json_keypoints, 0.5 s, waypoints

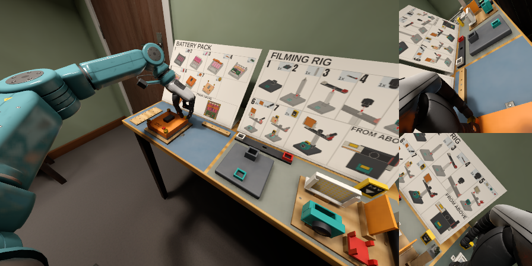R 478 -332 217, 0 0 -100, 100 0 0, 16, tips 15 25 125, 15 69 126, 6 43 74. L 632 268 54, 0 1 -100, -21 98 1, 3, tips 15 -33 124, 16 -59 125, 7 -45 63. Base. Head 24 41. Camera 249 34 351, 69 31 -66, 41 -91 0
{"right": {"points": [477.7, -331.0, 337.2, 459.7, -331.6, 217.2, 496.2, -331.6, 217.3], "thumb": [14.9, 24.8, 124.5], "index": [15.3, 69.2, 125.6], "middle": [6.3, 43.3, 74.1]}, "left": {"points": [632.3, 267.3, 173.6, 629.7, 279.4, 53.6, 634.5, 256.6, 53.5], "thumb": [15.4, -33.5, 124.2], "index": [15.7, -58.8, 125.0], "middle": [6.5, -44.8, 62.7]}, "base": [0.0, 0.0, 0.000], "head": [0.421, 0.720]}

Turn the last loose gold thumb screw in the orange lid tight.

{"right": {"points": [477.7, -331.1, 337.1, 459.6, -331.7, 217.0, 496.2, -331.7, 217.1], "thumb": [14.9, 24.3, 124.5], "index": [15.2, 69.1, 125.7], "middle": [6.2, 43.6, 73.7]}, "left": {"points": [631.1, 267.0, 174.2, 636.1, 277.3, 54.2, 625.6, 257.4, 54.2], "thumb": [15.4, -33.0, 124.3], "index": [15.8, -59.5, 124.9], "middle": [6.5, -44.2, 63.3]}}
